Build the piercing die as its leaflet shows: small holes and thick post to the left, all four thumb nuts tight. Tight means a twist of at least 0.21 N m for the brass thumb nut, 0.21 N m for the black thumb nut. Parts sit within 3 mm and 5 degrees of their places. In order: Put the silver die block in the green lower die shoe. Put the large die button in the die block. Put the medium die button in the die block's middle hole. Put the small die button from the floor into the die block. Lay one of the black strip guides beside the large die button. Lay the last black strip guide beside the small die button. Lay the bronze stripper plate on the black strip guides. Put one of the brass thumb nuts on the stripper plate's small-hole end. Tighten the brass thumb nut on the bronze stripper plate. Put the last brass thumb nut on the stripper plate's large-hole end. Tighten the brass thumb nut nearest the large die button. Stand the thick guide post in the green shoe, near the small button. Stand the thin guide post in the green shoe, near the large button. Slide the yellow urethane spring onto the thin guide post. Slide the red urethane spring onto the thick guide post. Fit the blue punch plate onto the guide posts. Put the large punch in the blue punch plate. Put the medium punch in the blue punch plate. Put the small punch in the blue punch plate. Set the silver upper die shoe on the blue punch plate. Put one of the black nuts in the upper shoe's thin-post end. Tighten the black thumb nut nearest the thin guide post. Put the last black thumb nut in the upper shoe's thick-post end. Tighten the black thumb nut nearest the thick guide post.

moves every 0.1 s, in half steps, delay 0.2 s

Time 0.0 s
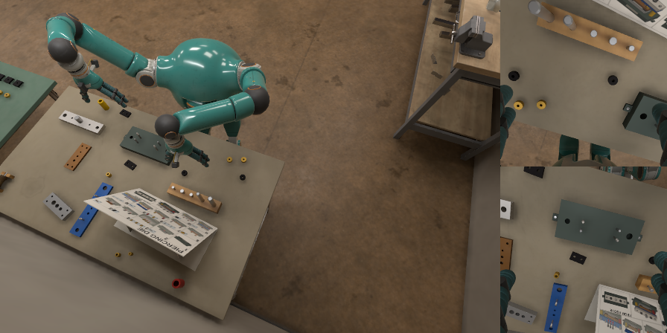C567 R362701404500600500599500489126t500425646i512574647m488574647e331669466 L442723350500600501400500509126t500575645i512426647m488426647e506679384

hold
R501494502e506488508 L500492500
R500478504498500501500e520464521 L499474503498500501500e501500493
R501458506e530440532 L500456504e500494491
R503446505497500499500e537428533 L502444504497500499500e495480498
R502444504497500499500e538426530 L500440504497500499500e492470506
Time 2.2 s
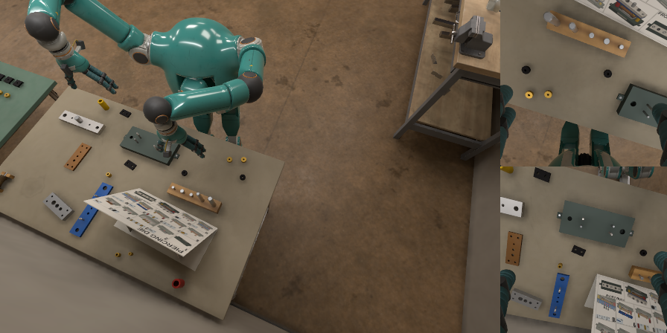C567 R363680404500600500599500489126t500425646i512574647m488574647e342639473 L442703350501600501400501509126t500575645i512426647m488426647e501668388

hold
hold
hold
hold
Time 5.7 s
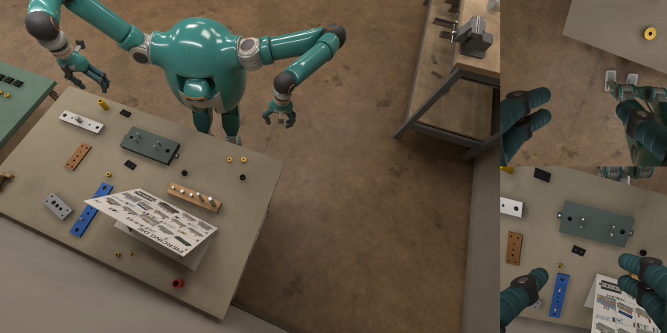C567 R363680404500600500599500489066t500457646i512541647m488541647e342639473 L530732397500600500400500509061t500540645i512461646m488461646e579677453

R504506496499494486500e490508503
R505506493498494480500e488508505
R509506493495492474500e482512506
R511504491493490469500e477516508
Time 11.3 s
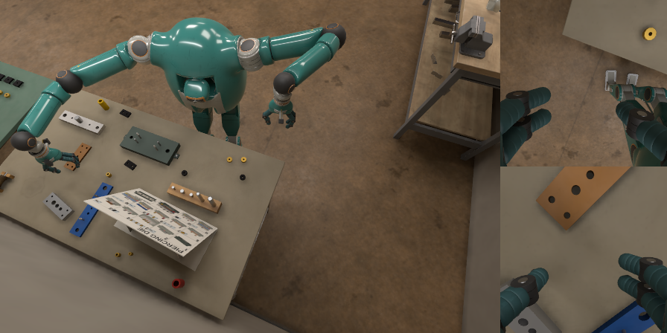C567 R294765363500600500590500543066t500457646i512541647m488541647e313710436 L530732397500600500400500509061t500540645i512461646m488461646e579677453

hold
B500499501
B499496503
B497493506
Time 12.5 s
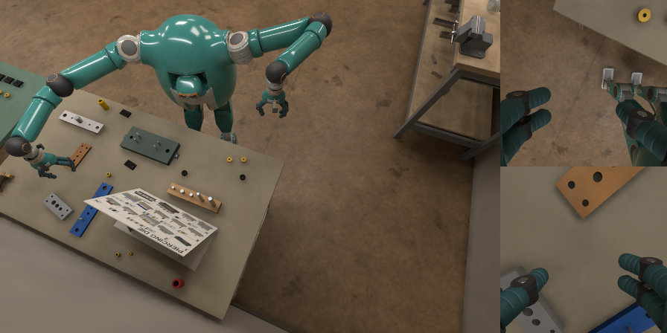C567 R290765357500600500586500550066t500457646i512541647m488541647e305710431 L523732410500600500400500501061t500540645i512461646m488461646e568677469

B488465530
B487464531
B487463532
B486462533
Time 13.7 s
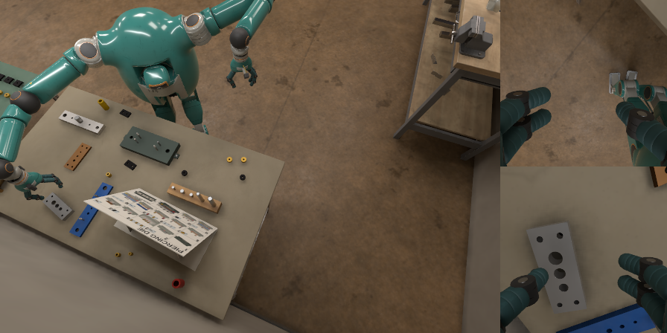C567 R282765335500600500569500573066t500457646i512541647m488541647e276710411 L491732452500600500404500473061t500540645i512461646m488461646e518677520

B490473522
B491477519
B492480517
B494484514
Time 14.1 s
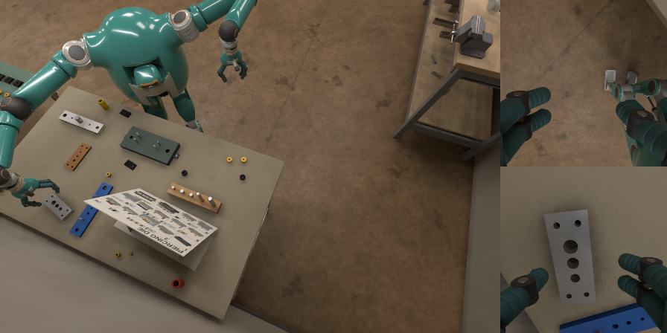C567 R281765329500600500564500577066t500457646i512541647m488541647e269710403 L482732460500600500406500466061t500540645i512461646m488461646e502677531

B496488511
B497492507
B498495504
hold
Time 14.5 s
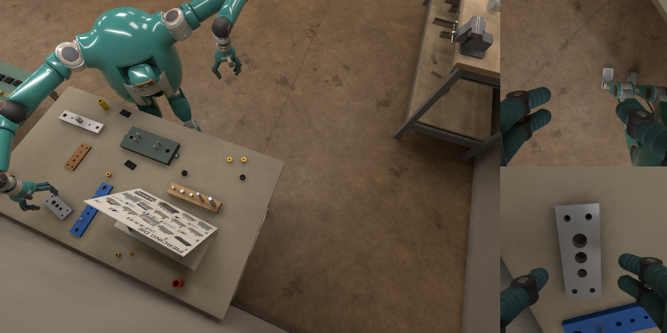C567 R281765326500600500560500580066t500457646i512541647m488541647e265710399 L475732465500600500408500462061t500540645i512461646m488461646e493677537

hold
hold
hold
hold
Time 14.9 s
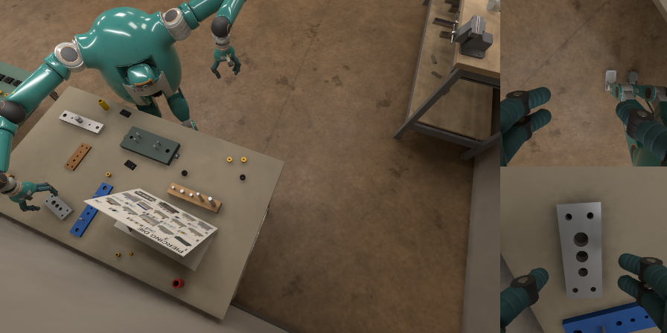C567 R281765325500600500560500580066t500457646i512541647m488541647e264710399 L474732466500600500408500461061t500540645i512461646m488461646e491677538

R501520498
R504540495
R505550493
R502548494
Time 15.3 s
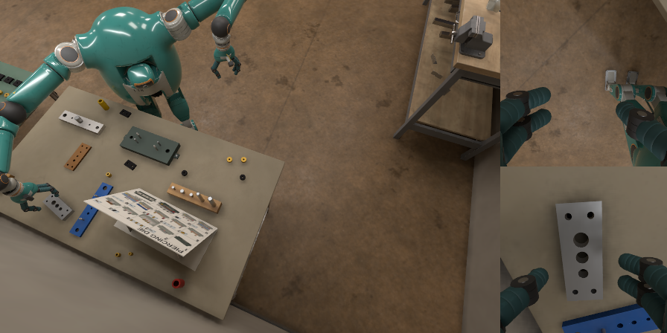C567 R281768325500600500560500580066t500457646i512541647m488541647e265710398 L474732466500600500408500462061t500540645i512461646m488461646e491677538

R501546498499500502500
R500542500
R500532500
R500522500
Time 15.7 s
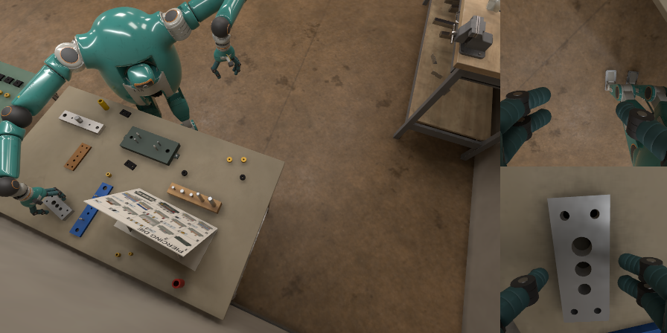C567 R282778324500600500559500580066t500457646i512541647m488541647e267715398 L474732466500600500408500462061t500540645i512461646m488461646e491677538

hold
hold
R500500500
hold
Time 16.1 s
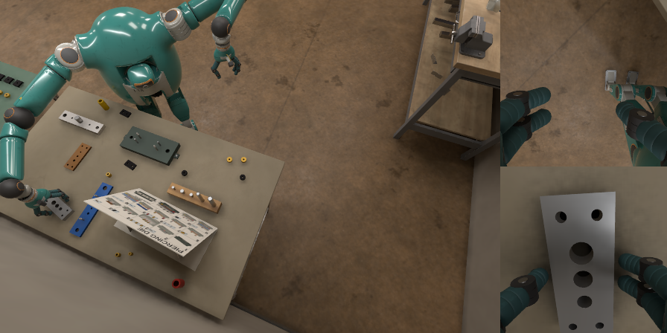C567 R282782324499600500560500580066t500457646i512541647m488541647e267718398 L474732466500600500408500461061t500540645i512461646m488461646e491677538

Rt500504500i500496500m500496500
Rt500505500i500495500m500495500
hold
Rt500505500i500495500m500495500
Rt500505500i500495500m500495500
Rt500505500i500495500m500495500
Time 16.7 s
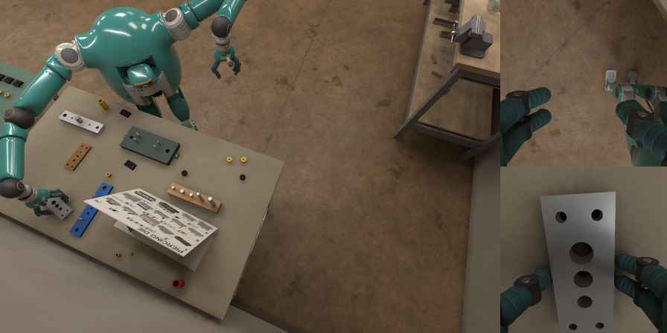C567 R282782324499600500560500580058t500461646i512537647m488537647e267718398 L474732466500600500408500461061t500540645i512461646m488461646e491677538

Rt500501500i500499500m500499500
Rt500512497i500492498m500492498
Rt500523493i500483496m500483496
Rt500531489i500477493m500476493
Ri500477494m500477494
Rt500530490i500476494m500476494
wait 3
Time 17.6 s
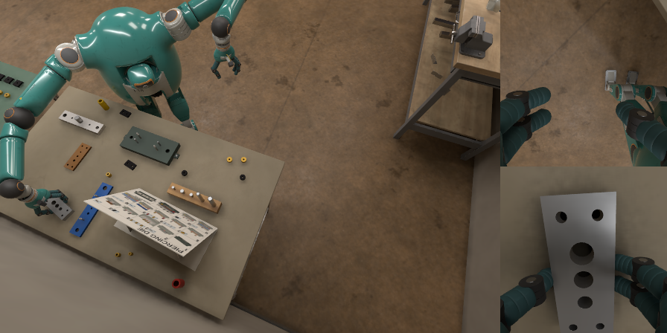C567 R282783324500600500560500580050t500466645i512533646m488533646e267718398 L474732465500600500408500462061t500540645i512461646m488461646e491677538

hold
hold
R502496501
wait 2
R500494500
R499490502
R499482502500500500500
R502472501
R509458506
R518448514500498500500
R538434533500496500500
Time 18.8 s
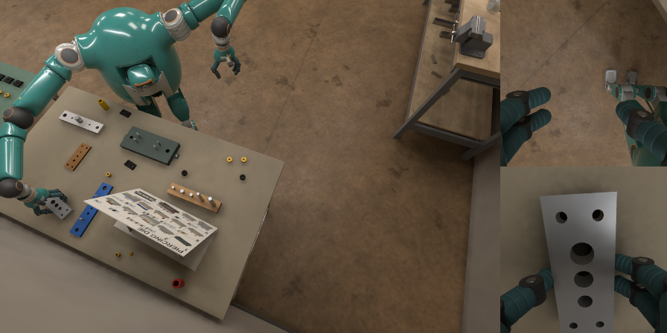C567 R282781324499600500559500580050t500466645i512533647m488533647e267717398 L474732465500600500408500461061t500540645i512461646m488461646e491677538

R560432548500496500500
R573444560500496500500
R578458564501494498500e482480512
R579464565501494498500e488482508
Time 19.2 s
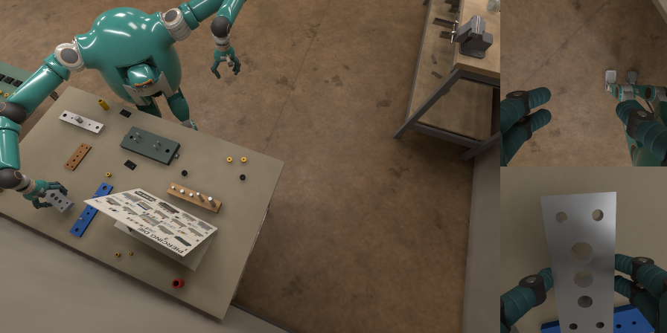C567 R290769331499600500558501582050t500466645i512533647m488533647e262712401 L474732465500600500408500462061t500540645i512461646m488461646e491677538

R579468565500494500500e497488503
R581474566500494500500e504494495
R582474564501494498500e510498491
R583480566503494499500e516504487
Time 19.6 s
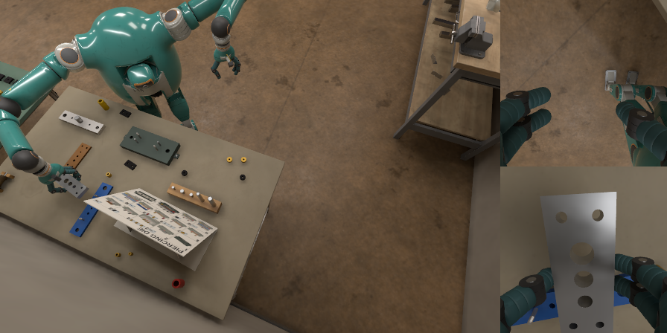C567 R307762345499600499554501584050t500466645i512533647m488533647e259709403 L474732465500600500408500462061t500540645i512461646m488461646e491677538

R583478566501494498500e524504484
R581482567503494499500e530508480
R583484566501494498500e536510476
R583486566500494500500e544512472
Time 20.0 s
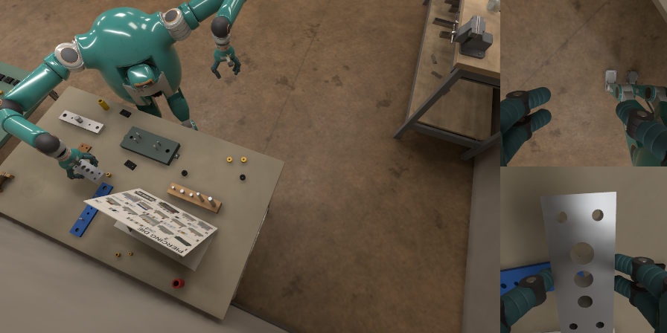C567 R325758359500600499550501586050t500466645i512533647m488533647e262709400 L474732465500600500408500462061t500540645i512461646m488461646e491677538

R583486566500494500500e553512472
R581488566501494498500e555500471
R582492568503492499500e560490470
R581494567502494501500e568498471
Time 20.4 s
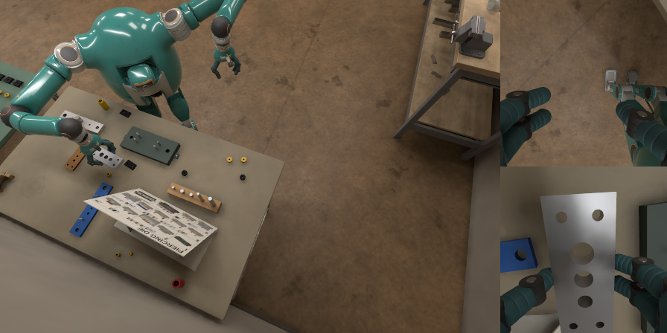C567 R343756374500600499546501589050t500466645i512533647m488533647e272712394 L474732465500600500408500462061t500540645i512461646m488461646e491677538

R583492566501494498500e575492474
R583500566501494498500e579488476
R579504565500494500500e582496479
R563508552500494500500e569508489
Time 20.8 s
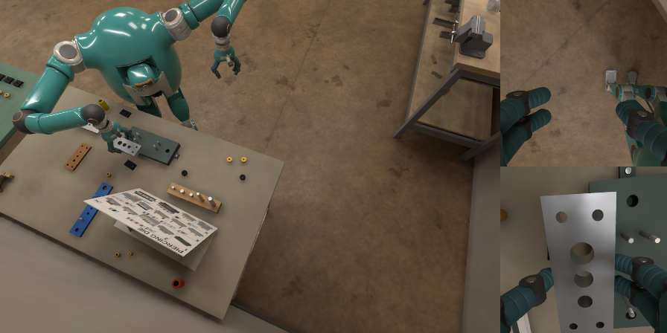C567 R361756389500600500542500591050t500466645i512533647m488533647e287711388 L474732465500600500408500462061t500540645i512461646m488461646e491677538

R543512537e547512495
R521506517e522506498
R506500507e505502498
Re498498499
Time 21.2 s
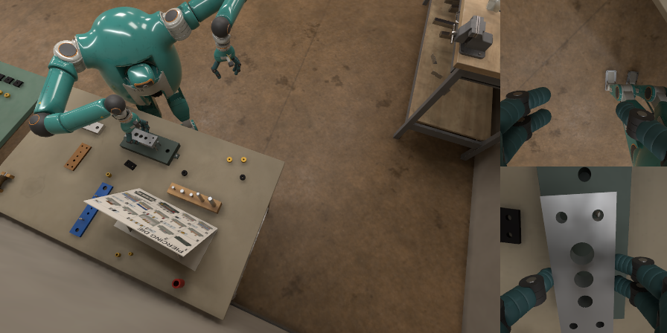C567 R375759400500600499539501592050t500466645i512533647m488533647e302712385 L474732465500600500408500461061t500540645i512461646m488461646e491677538

R500492500
R500492500501500498500
R498496499502500496500
R496500498502500494500
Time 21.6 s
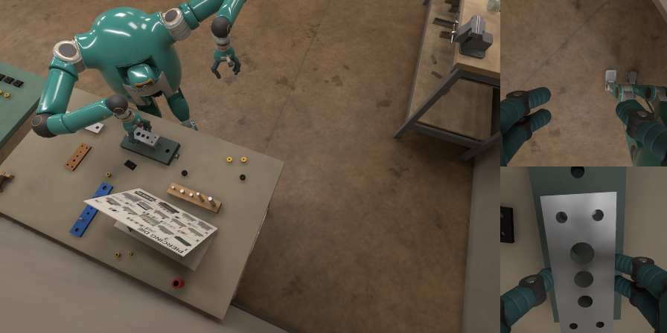C567 R376760401500600500539500592050t500466645i512533647m488533647e303713385 L474732465500600500408500462061t500540645i512461646m488461646e491677538

R496502498
R498504499
R500504500
R499504502
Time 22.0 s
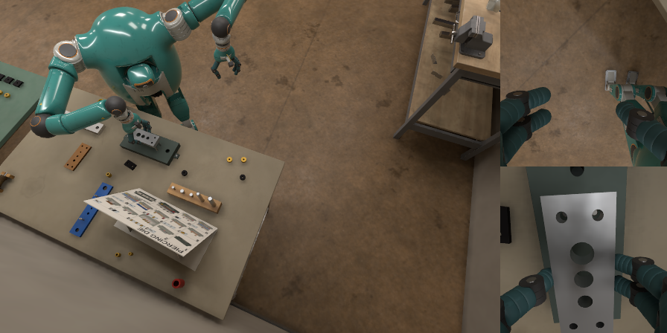C567 R375761400503600501539498592050t500466645i512533647m488533647e301714386 L474732465500600500408500461061t500540645i512461646m488461646e491677538

R499504502
R499504502
R500504500
R500504500
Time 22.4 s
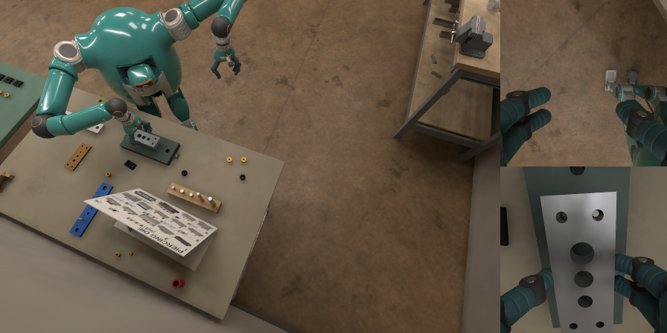C567 R375764401502600501539498592050t500466645i512533647m488533647e300716386 L474732465500600500408500461061t500540645i512461646m488461646e491677538

R500504500
R500504500
R500504500
R500502500
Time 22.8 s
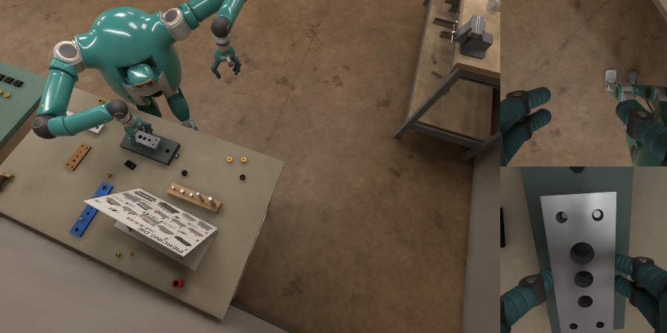C567 R375766400503600501539498592050t500466645i512533647m488533647e300717386 L474732465500600500408500462061t500540645i512461646m488461646e491677538

R500504500
R500504500
R500504500
R500504500
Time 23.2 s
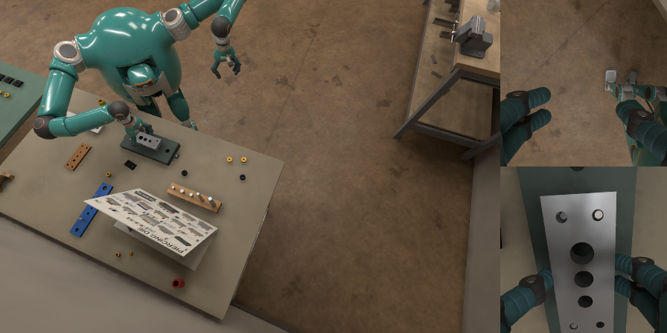C567 R375768400503600501538498592050t500466645i512533647m488533647e300718386 L474732465500600500408500462061t500540645i512461646m488461646e491677538

R500504500
R500504500i500476493m500475493
R500504500
R500504500
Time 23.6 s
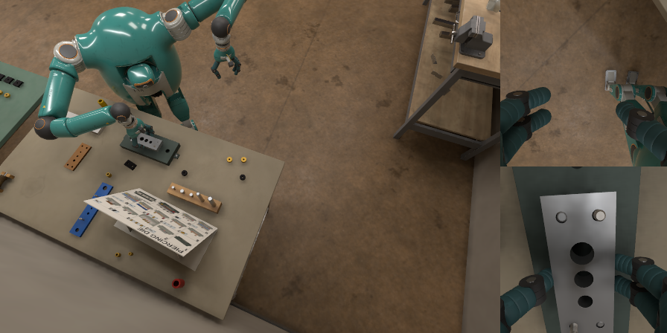C567 R375771400503600501539498592050t500466645i512533647m488533647e300719386 L474732465500600500408500462061t500540645i512461646m488461646e491677538

R500504500
R500504500
R500506500
R500504500
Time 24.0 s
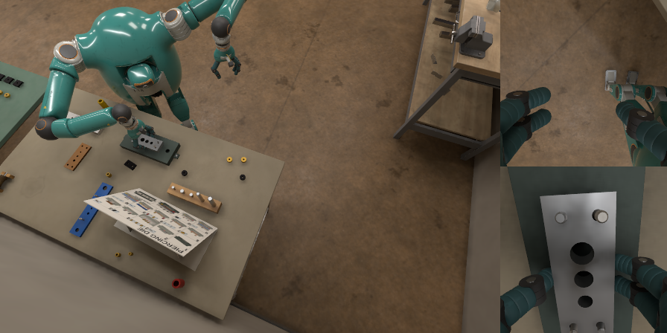C567 R375773400503600501538498592050t500466645i512533647m488533647e300721387 L474732465500600500408500462061t500540645i512461646m488461646e491677538

R500500500
hold
R500494500
hold
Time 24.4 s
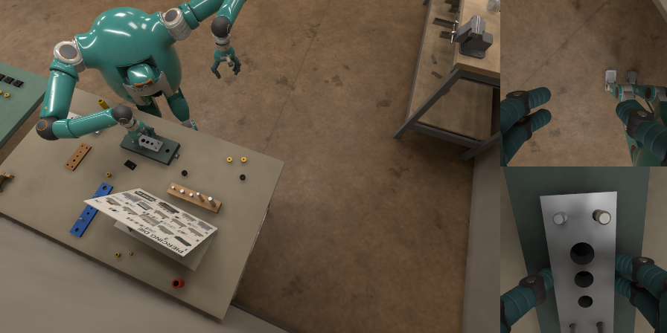C567 R375775400503600501538498592050t500466645i512533647m488533647e300722387 L474732466500600500408500461061t500540645i512461646m488461646e491677538

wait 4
R500500500t500519495i500484496m500483496
Rt500505499i500496499m500496499
R500500500500500500500t500499500i500501500m500501500
Rt500498500i500502500m500502500
Rt500497500i500503500m500503500
Rt500495500i500505500m500505500
Rt500495500
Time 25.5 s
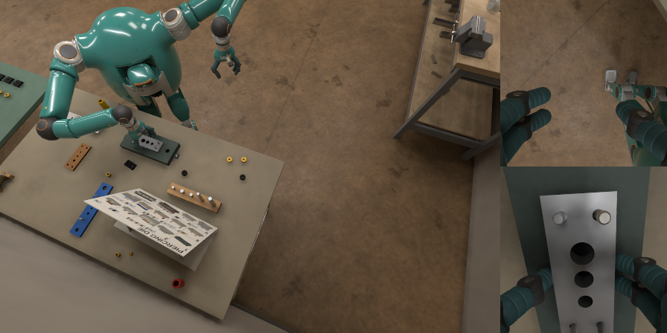C567 R375775400502600501538499592055t500464645i512535647m488536647e300722387 L474732466500600500408500461061t500540645i512461646m488461646e491677538

Rt500497500i500503500m500503500
R500498500
R500492500
R500484500
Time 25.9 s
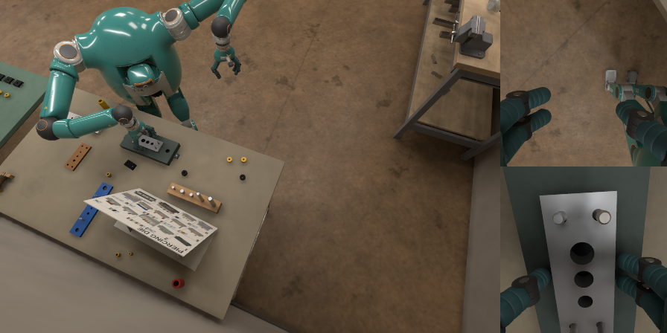C567 R375775400503600501538498592063t500459645i512539647m488540647e300722387 L474732466500600500408500462061t500540645i512461646m488461646e491677538

R500476500
R500474500
R500482500
R500494500
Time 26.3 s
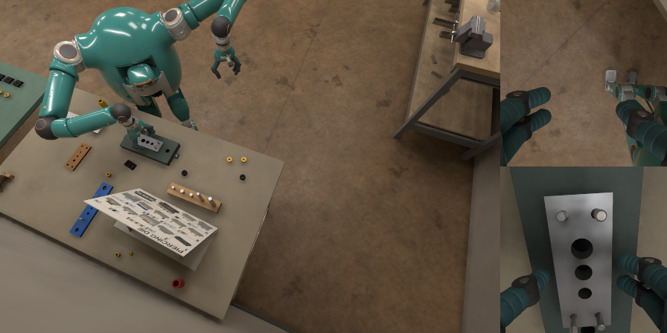C567 R375772400503600501539498592063t500459645i512539647m488540647e300720387 L474732466500600500408500462061t500540645i512461646m488461646e491677538

hold
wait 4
R500502500
hold
hold
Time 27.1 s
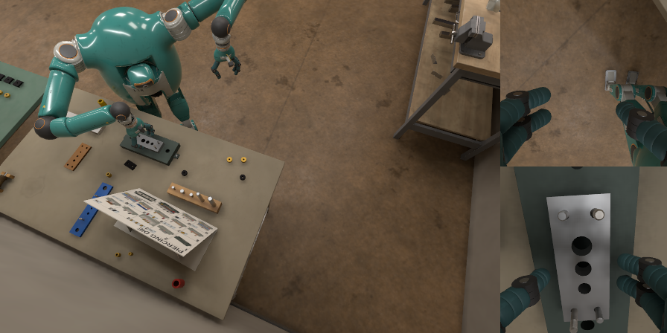C567 R375770400502600501539498592063t500459645i512539647m488540647e300719386 L474732466500600500408500462061t500540645i512461646m488461646e491677538

hold
R490482492500502500500t500506500i500494500m500494500
R478466480500508500500t500512500i500488500m500488500
R457460463500514500500t500512500i500488500m500488500
R439462447499520502500t500512500i500488500m500488500
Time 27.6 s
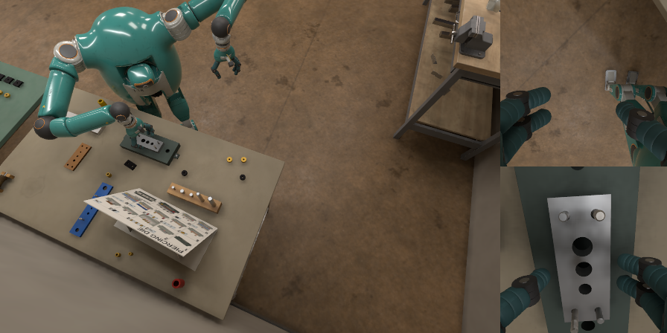C567 R374769400502600501539498592062t500460645i512539647m488539647e299718386 L474732466500600500408500461061t500540645i512461646m488461646e491677538

R431468437499524502500t500507499i500494499m500494499
R429478436499526502500t500502500i500497500m500497500
R427484436501526503500t500505499i500495499m500495499
R426490433501526503500t500514496i500489497m500488497
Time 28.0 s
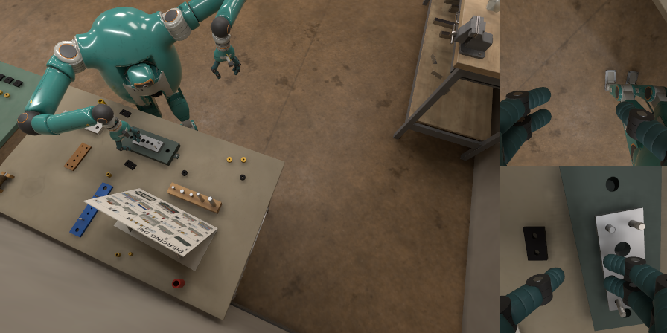C567 R363760389502600500552499585034t500474645i512526647m488526647e287712388 L474732466500600500408500461061t500540645i512461646m488461646e491677538

R426498433499526502500t500503499i500497499m500497499
R428508434499526502500t500497502i500502501m500502501
R431524437499524502500t500493503i500505502
R438538445499522502500
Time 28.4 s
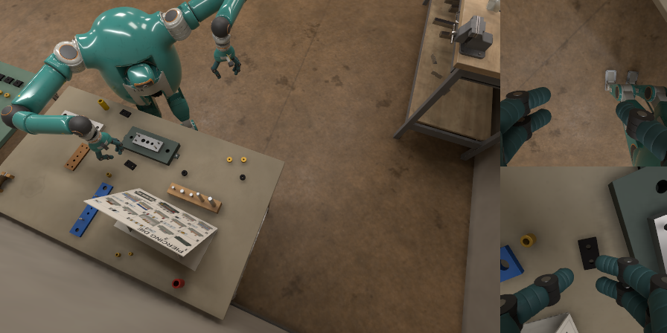C567 R346758375501600500568499573018t500483643i512518645m488518645e274708393 L474732466500600500408500461061t500540645i512461646m488461646e491677538

R458546461499516502500
R479546478t500499500
R492528493500502500500
R498508499
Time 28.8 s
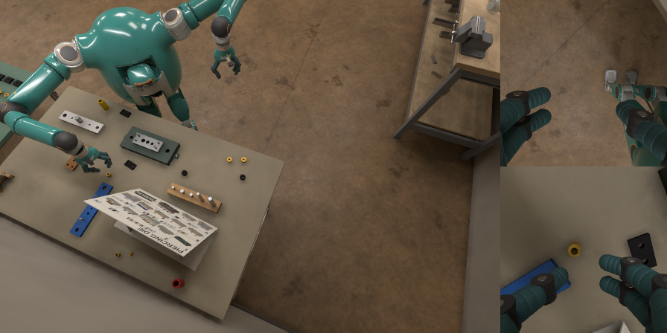C567 R333766363500600501579500562029t500477646i512523647m488523647e267709397 L474732466500600500408500461061t500540645i512461646m488461646e491677538

hold
hold
R496524500
R493548501e494510504
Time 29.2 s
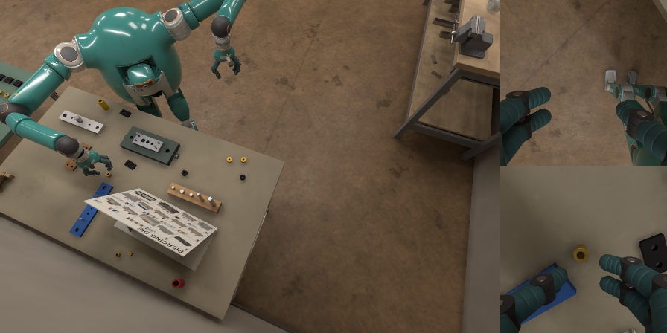C567 R332769362500600501579500561030t500476646i512523647m488523647e266711397 L474732466500600500408500461061t500540645i512461646m488461646e491677538

R495550502
R497538501497500501500
R499528502
R500520500
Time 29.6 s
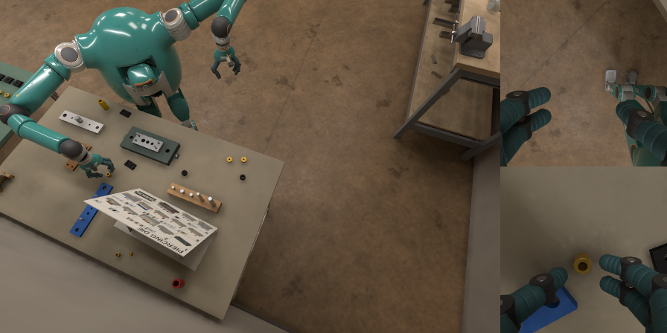C567 R331777362500600501579500561030t500476646i512523647m488523647e266713398 L474732465500600500408500461061t500540645i512461646m488461646e491678538

hold
hold
R500500500
hold
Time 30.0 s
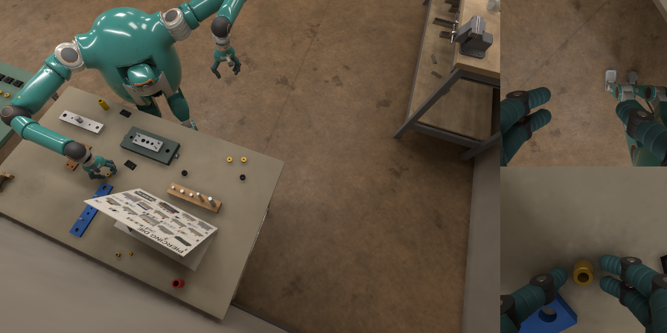C567 R331782362499600500579501561030t500476646i512523647m488523647e266715398 L474732466500600500408500461061t500540645i512461646m488461646e491677538

Rt500504500i500496500m500495500
Rt500505500i500495500
Rt500505500i500495500m500494500
Rt500505500i500495500m500494500
Rt500505500i500495500m500494500
Rt500505500i500495500m500494500
